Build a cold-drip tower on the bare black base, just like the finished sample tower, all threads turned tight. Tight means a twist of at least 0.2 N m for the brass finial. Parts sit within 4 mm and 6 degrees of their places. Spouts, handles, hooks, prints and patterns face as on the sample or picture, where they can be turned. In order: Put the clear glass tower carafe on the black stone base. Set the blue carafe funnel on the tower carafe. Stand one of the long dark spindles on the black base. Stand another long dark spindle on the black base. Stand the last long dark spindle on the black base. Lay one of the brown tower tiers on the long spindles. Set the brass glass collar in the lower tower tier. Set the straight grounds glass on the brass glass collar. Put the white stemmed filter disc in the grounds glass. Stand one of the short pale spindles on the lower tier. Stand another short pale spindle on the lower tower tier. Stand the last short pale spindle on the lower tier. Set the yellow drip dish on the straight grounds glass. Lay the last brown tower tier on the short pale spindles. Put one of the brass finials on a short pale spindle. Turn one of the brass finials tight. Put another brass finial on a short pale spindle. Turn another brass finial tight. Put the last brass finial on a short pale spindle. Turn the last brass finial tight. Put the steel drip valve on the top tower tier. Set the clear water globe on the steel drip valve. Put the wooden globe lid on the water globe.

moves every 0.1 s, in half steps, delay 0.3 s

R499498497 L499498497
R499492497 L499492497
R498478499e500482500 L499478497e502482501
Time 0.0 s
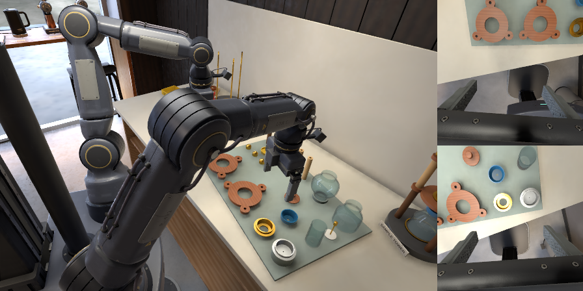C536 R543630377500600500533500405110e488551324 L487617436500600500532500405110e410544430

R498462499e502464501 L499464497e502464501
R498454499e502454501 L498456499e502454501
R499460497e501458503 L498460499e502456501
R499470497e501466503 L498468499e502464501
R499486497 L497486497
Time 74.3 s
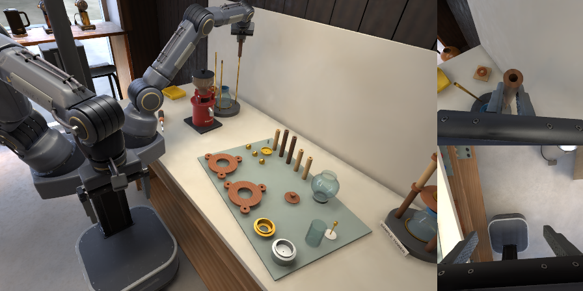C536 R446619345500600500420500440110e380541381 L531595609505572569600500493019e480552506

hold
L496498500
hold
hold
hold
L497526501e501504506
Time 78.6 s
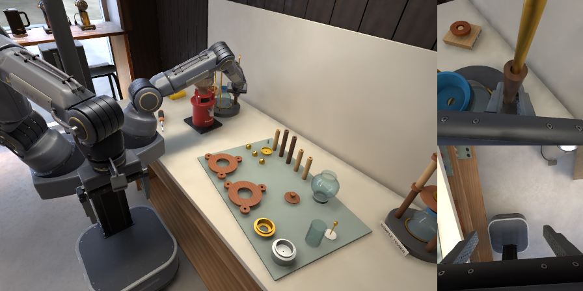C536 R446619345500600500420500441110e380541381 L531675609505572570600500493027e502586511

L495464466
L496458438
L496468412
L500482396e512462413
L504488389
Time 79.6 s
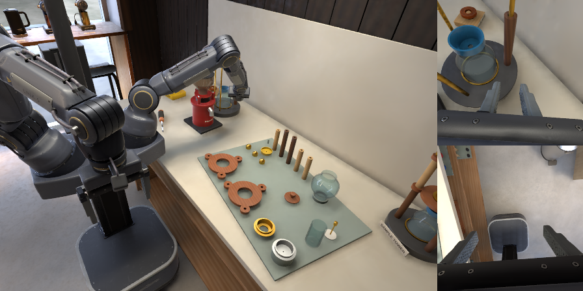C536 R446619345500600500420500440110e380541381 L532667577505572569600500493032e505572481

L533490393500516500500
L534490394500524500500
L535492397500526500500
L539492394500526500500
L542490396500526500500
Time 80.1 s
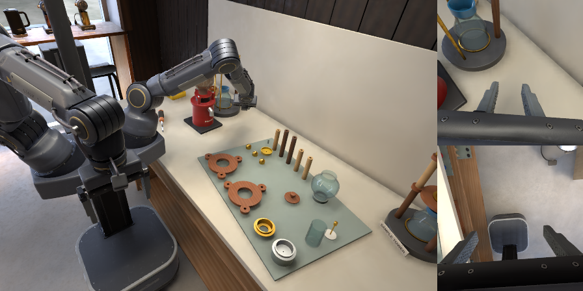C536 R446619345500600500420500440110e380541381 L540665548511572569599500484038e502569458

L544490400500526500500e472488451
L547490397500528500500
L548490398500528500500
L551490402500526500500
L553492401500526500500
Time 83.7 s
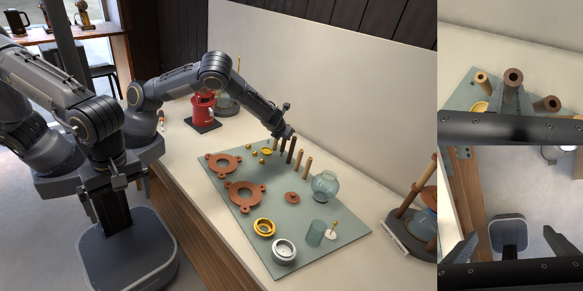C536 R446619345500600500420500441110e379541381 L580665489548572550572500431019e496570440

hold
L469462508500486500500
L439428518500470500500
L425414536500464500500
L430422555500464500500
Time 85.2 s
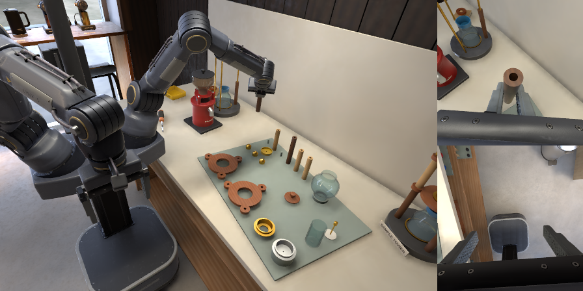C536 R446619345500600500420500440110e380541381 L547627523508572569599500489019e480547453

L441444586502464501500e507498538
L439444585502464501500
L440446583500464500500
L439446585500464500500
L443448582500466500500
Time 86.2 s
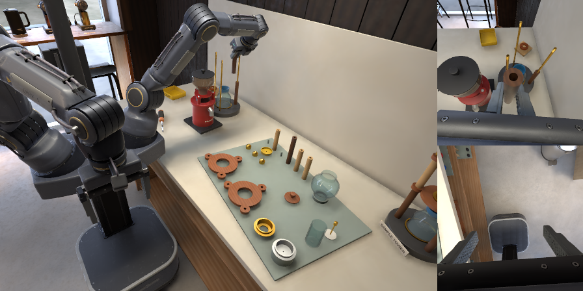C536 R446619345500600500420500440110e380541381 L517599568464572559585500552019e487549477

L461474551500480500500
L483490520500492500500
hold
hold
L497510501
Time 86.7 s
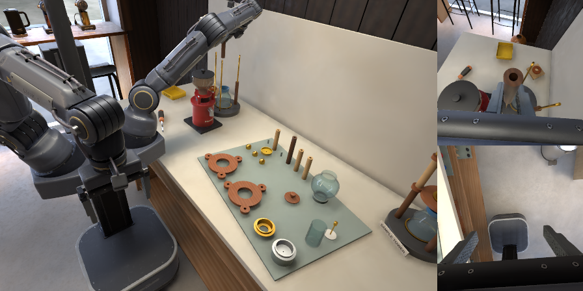C536 R446619345500600500420500440110e380541381 L505590585450572548570500572019e492557491

L497522501
L497526501
L496522500
L496512500
hold
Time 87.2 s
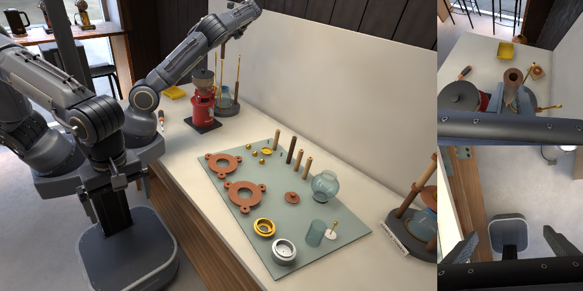C536 R446619345500600500420500440110e380541381 L505593585450572548569500572019e493558491

hold
hold
L496516502
L496530502
L497526501
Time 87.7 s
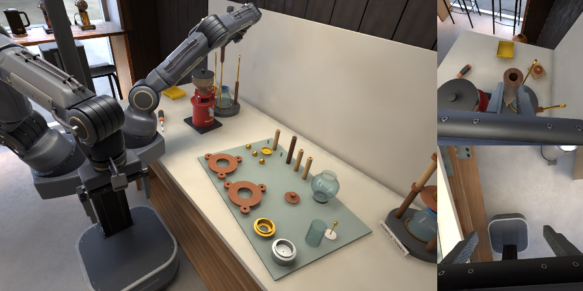C536 R446619345500600500420500440110e380541381 L505595585450572548570500572019e493558490

hold
hold
hold
hold
L497526501
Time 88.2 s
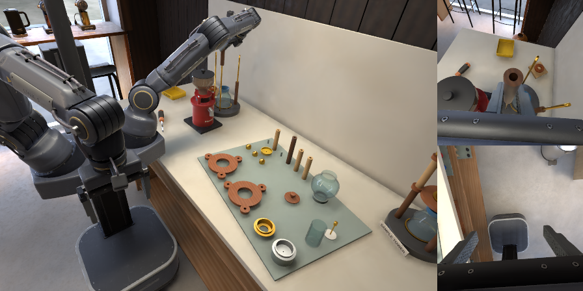C536 R446619345500600500420500440110e380541381 L505600585450572548570500572019e494559490

L497554501
L497568501
L497566501
L496566500
L496564500
L497568498
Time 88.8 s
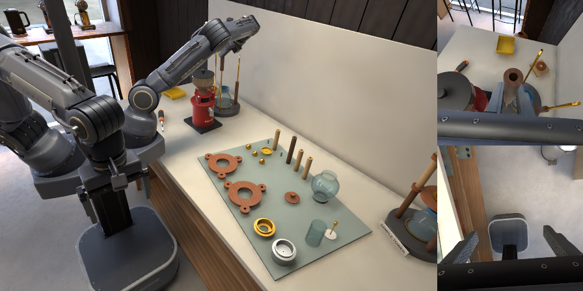C536 R446619345500600500420500440110e380541381 L505611585450572548569500572019e497562489

L498568499
L497566501
L496566502
L497566501
L498564499
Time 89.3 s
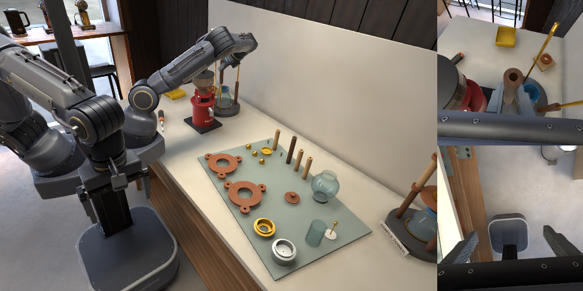C536 R446619345500600500420500440110e380541381 L505629585450572548569500572019e502568489

L498566499
L497566501
L496564502
L497566501
L498566499
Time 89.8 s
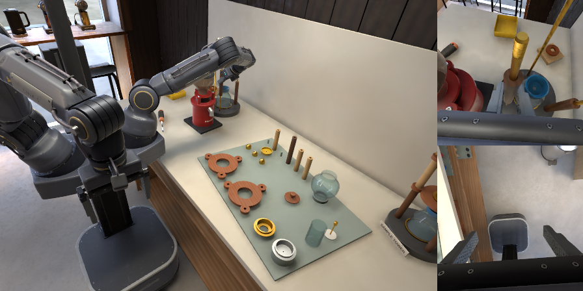C536 R446619345500600500420500440110e380541381 L505647585450572548569500572019e506578490

L496564500
L497554501
L498540499
L497522501
hold
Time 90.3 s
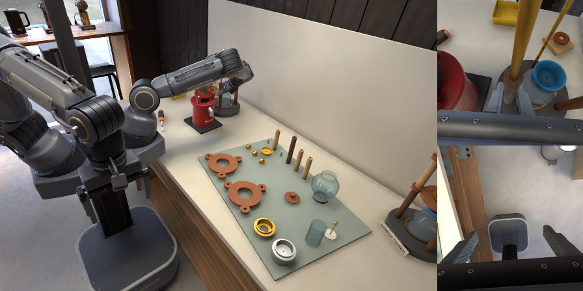C536 R446619345500600500420500440110e380541381 L505665585450572548569500572019e510588492

hold
hold
L497498501500500500513
hold
hold
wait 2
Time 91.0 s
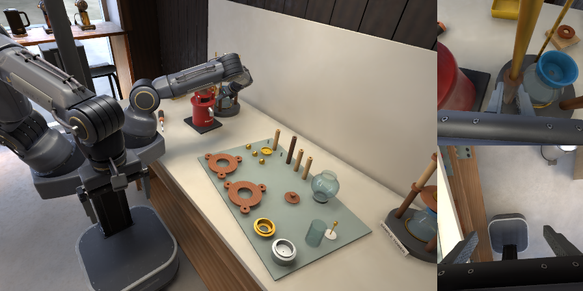C536 R446619345500600500420500440110e380541381 L505669585450572548570500572019e510589492

hold
L499496497
L512476484
L529458466501502498500
L539456439501514498500
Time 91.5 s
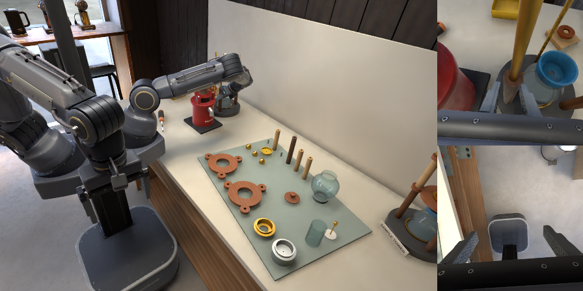C536 R446619345500600500420500440110e380541381 L505669585450572548570500572032e510589492

L538470418500526500500
L538482406499534502500
L538490403500536500500
L541494403500536500500
L540494400500534500506
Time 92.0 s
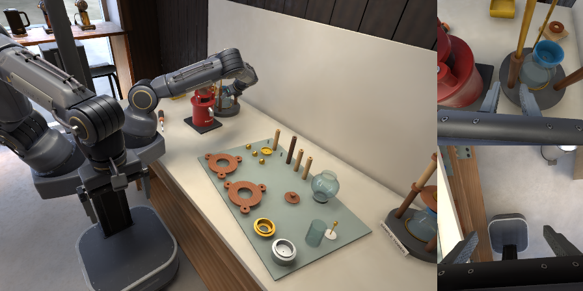C536 R446619344500600500420500441110e380541381 L514661570457572554578500562032e509578475

L539496401500534500500
L539496401500536500500
L539496401500534500500
L541496398500534500500
L541496398500536500500
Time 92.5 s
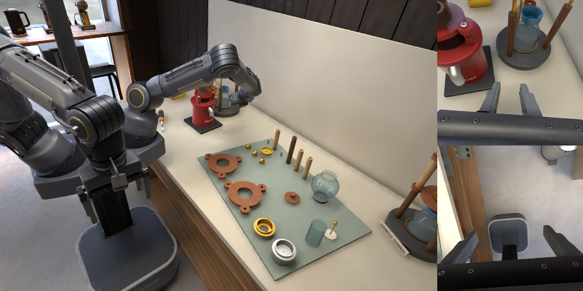C536 R446619345500600500420500440110e380541381 L525660544477572565594500534038e501570453

L541496403500536500500
L541496403500534500500
L540498400500534500500
L544498397500536500500
L545498399500536500500
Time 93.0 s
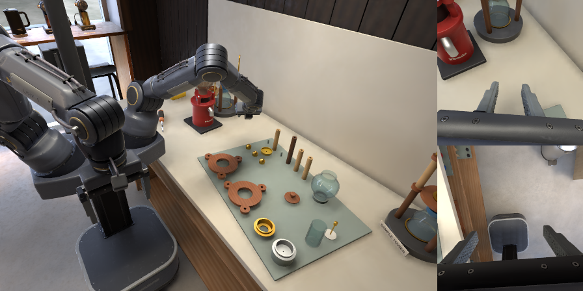C536 R446619345500600500420500441110e380541381 L536659517499572570600500501038e491567435

L548498402500534500500
L552500400500536500500
L556500401500536500500
L560500405498536499500
L569502414498536499500
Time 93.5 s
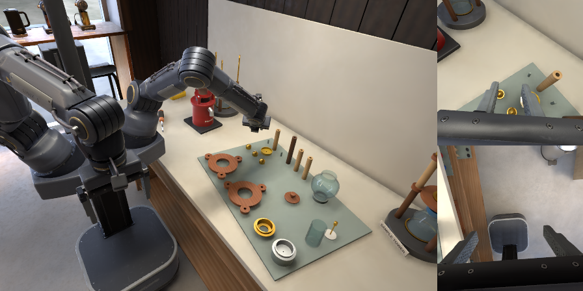C536 R446619345500600500420500440110e380541381 L549659491521572567595500470038e482567424

L578506426500536500500
L590510462500536500500
L590512496500534500500
L557508510498522499500
L520502506
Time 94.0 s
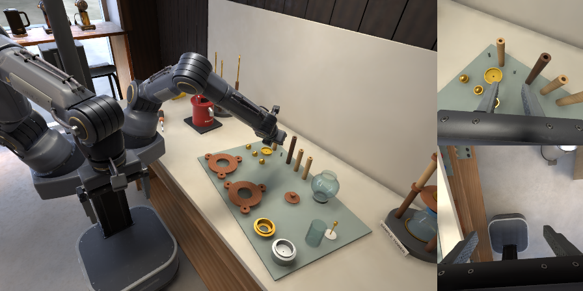C536 R446619344500600500420500440110e379541381 L568660468541572556580500440038e484571423

hold
L496496500500500500500
hold
hold
L518530523
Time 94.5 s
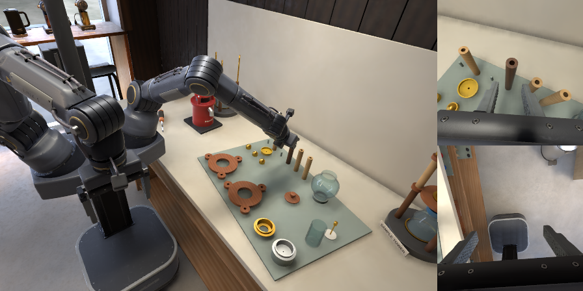C536 R446619345500600500420500441110e379541381 L578662469548572550572500430038e488572427

L536558544
L538560548
L526538531
L512518515
hold
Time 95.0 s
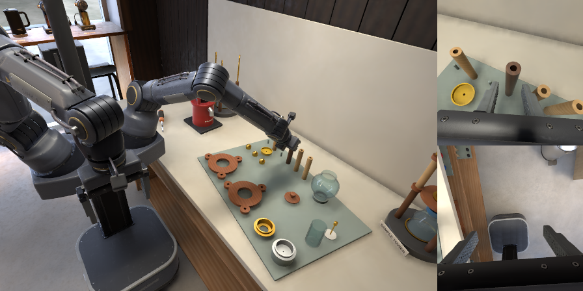C536 R447619345500600500420500440110e379541381 L584671475548572550572500431038e496580430

hold
L497496501500500500462
hold
L497498501
hold
hold
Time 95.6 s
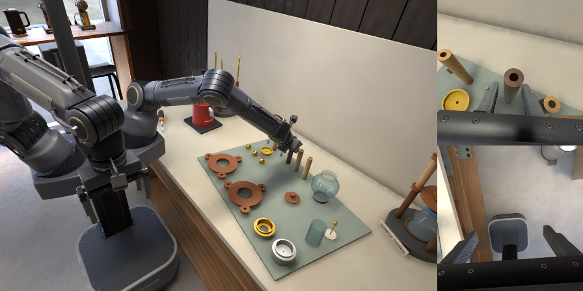C536 R446619345500600500420500441110e379541381 L586673477548572550572500431038e498583431

hold
L497496501
L497484501
L497470501e495476511
L497462501
L497464501
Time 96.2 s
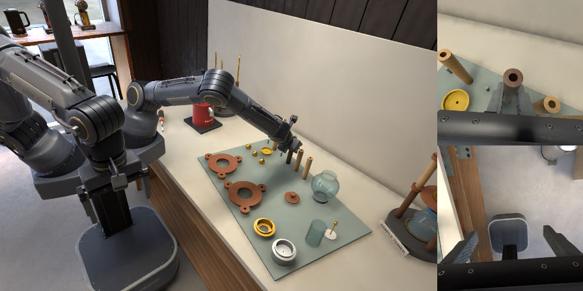C536 R446619345500600500420500440110e379541381 L586673477548572550572500431019e498582431

L497464501
L497466501
L497476501
L497490501
hold
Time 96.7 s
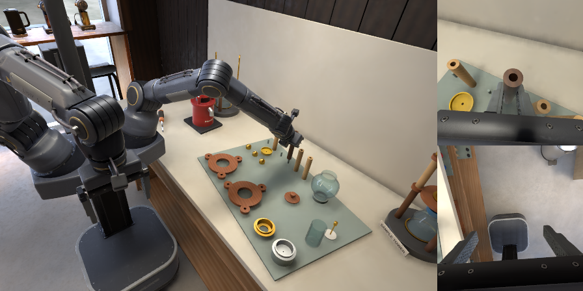C536 R446619345500600500420500440110e379541381 L586665477548572550572500430019e496575434

hold
L497468501
L497444501
L497454501
hold
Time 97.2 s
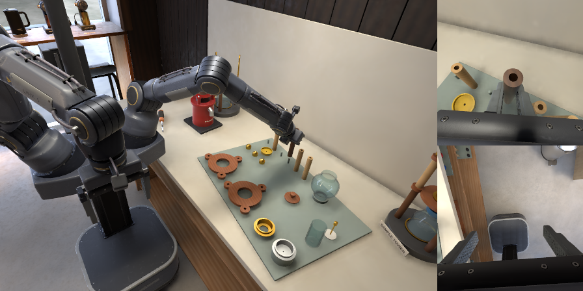C536 R446619345500600500420500441110e379541381 L586663477548572550572500431019e495573435

hold
hold
B499500500
B490499500
B476498500
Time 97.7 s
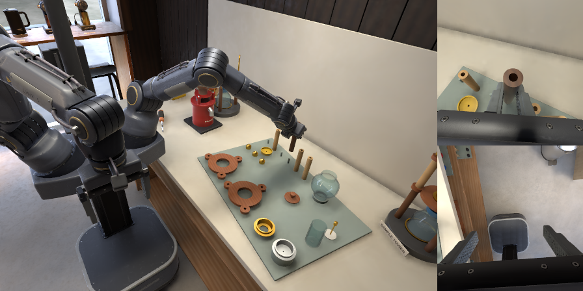C536 R447619345500600500420500440110e379541381 L586656477548572550572500431019e493570436

B463497500
B460497500
B467498501
B483499501
hold
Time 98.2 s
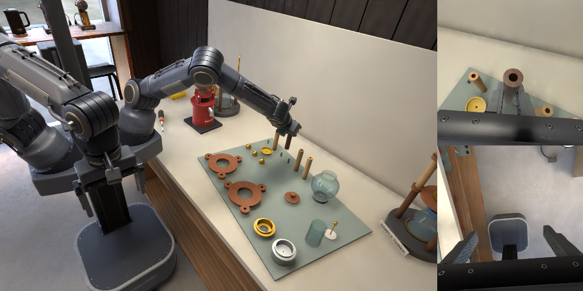C536 R439619353500600500420500441110e370540391 L578655486548572550572500431019e484569446

L502500494
hold
hold
hold
hold
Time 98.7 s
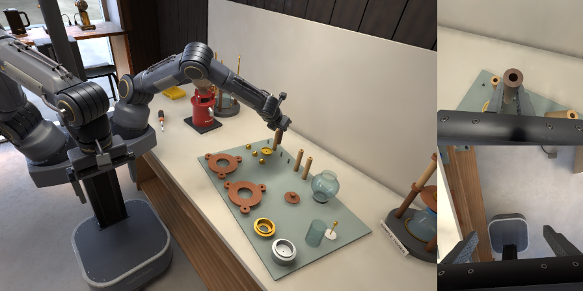C536 R436619357500600500420500440110e368541394 L575656490548572550572501431019e482570449

hold
L500452504500506500500
L501406513500512500500
L502384527500514500500
L504392538500512500500
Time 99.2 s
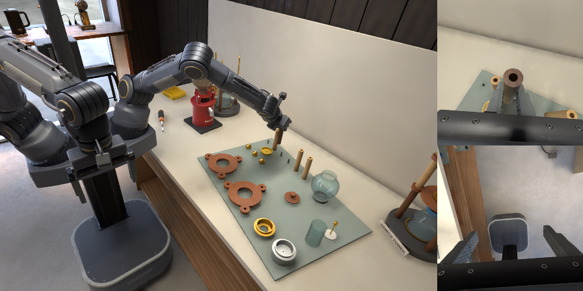C536 R435619358500600500420500440110e368541394 L574655491548572550572501430019e481568450

L507400552500512500500
L505408563500514500500
L502416575500514500500
L501424581501514498500
L498430589499514497500
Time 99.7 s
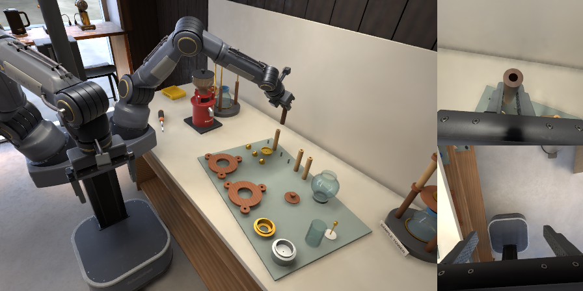C536 R435619358500600500420500440110e368541394 L576628500554572544563501422019e473551468

L495440589498514499500
L491444596500514500500
L484450599500514500500
L478456598500514500500
L471462598500514500500
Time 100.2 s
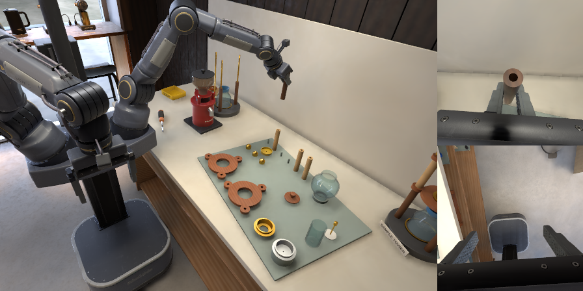C536 R435619358500600500420500440110e368541394 L577610523559572536552500415019e468543488

L463466600500514500500
L452472598500514500500
L443474594501514498500
L434478588501514498500
L427480584500514500500
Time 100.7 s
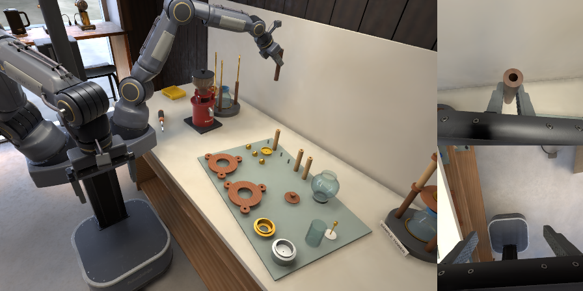C536 R435619358500600500420500440110e368541394 L570600549563572528541500409019e461541502

L423484576499512502500
L417486575500510500500
L412486572500508500500
L410486566
L405486567
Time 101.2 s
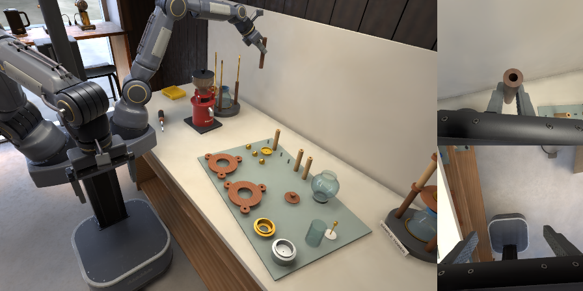C536 R435619358500600500420500440110e368541394 L552595571566572521530500405019e454539508

L405488567
L410488566
L409488568
L410488571
L415490574
